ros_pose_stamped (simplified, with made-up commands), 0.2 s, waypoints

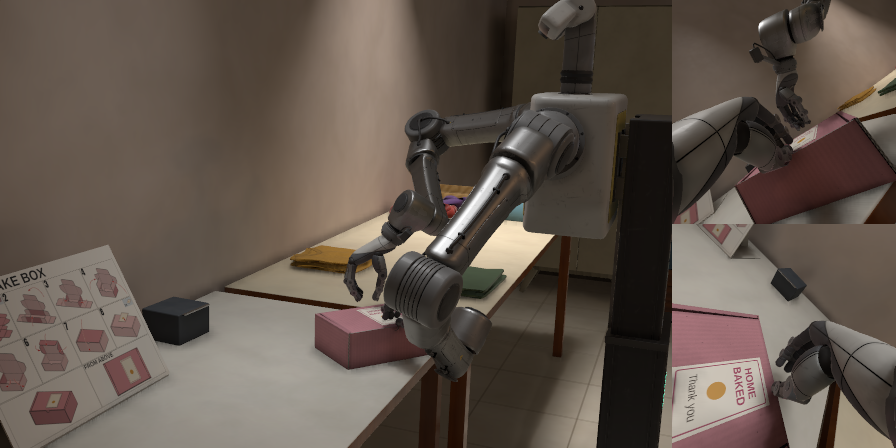R 493 14 892, -5 -1 -100, 98 21 -5, 24, tips 15 30 135, 25 70 136, 6 70 135, -11 72 131. L 378 115 873, 66 -39 -64, -56 31 -77, 2, tips 19 -49 130, 25 -67 136, 6 -67 135, -11 -67 131. Base. Camera -173 1750 1429, 39 -90 -19, -92 -40 2
right_pose: {position: {x: 0.4932, y: 0.0136, z: 0.8915}, orientation: {x: -0.628, y: -0.778, z: 0.019, w: 0.014}}
right_gripper: {position: 0.0236}
right_thumb: {thumb_x: 0.0152, thumb_y: 0.0305, thumb_z: 0.1345}
right_index: {index_x: 0.0253, index_y: 0.0704, index_z: 0.1356}
right_middle: {middle_x: 0.0065, middle_y: 0.0702, middle_z: 0.1355}
right_ring: {ring_x: -0.0110, ring_y: 0.0715, ring_z: 0.1313}
left_pose: {position: {x: 0.3776, y: 0.1146, z: 0.8730}, orientation: {x: -0.459, y: 0.781, z: -0.370, w: 0.207}}
left_gripper: {position: 0.0021}
left_thumb: {thumb_x: 0.0187, thumb_y: -0.0490, thumb_z: 0.1301}
left_index: {index_x: 0.0251, index_y: -0.0672, index_z: 0.1358}
left_middle: {middle_x: 0.0064, middle_y: -0.0674, middle_z: 0.1354}
left_ring: {ring_x: -0.0112, ring_y: -0.0675, ring_z: 0.1314}
base: {forward: 0.0000, left: 0.0000, turn_left: 0.000}

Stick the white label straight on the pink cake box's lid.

right_pose: {position: {x: 0.4993, y: 0.0139, z: 0.8906}, orientation: {x: -0.570, y: -0.821, z: 0.008, w: 0.006}}
right_gripper: {position: 0.0238}
right_thumb: {thumb_x: 0.0152, thumb_y: 0.0310, thumb_z: 0.1343}
right_index: {index_x: 0.0253, index_y: 0.0696, index_z: 0.1352}
right_middle: {middle_x: 0.0071, middle_y: 0.0699, middle_z: 0.1355}
left_pose: {position: {x: 0.3950, y: 0.1068, z: 0.8605}, orientation: {x: -0.460, y: 0.783, z: -0.365, w: 0.207}}
left_gripper: {position: 0.0510}
left_thumb: {thumb_x: 0.0105, thumb_y: -0.0003, thumb_z: 0.1355}
left_index: {index_x: 0.0247, index_y: -0.0666, index_z: 0.1352}
left_middle: {middle_x: 0.0064, middle_y: -0.0675, middle_z: 0.1353}
left_ring: {ring_x: -0.0112, ring_y: -0.0678, ring_z: 0.1314}
base: {forward: -0.0002, left: 0.0002, turn_left: 0.001}
